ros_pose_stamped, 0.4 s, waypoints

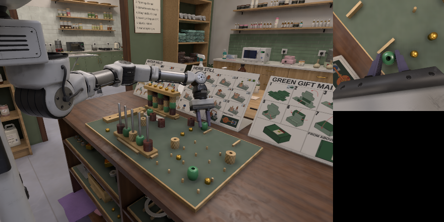R 841 -80 43, -24 -43 -87, -87 49 0, 34. Base. Camera 137 -560 431, 64 68 -36, 73 -69 1
pose: {position: {x: 0.8406, y: -0.0799, z: 0.0431}, orientation: {x: 0.489, y: -0.834, z: 0.130, w: 0.223}}
gripper: {position: 0.0339}
base: {forward: 0.0000, left: 0.0000, turn_left: 0.000}

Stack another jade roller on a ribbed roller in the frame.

pose: {position: {x: 0.8129, y: -0.0607, z: 0.0906}, orientation: {x: 0.450, y: -0.855, z: 0.119, w: 0.228}}
gripper: {position: 0.0223}
base: {forward: 0.0001, left: 0.0000, turn_left: 0.000}
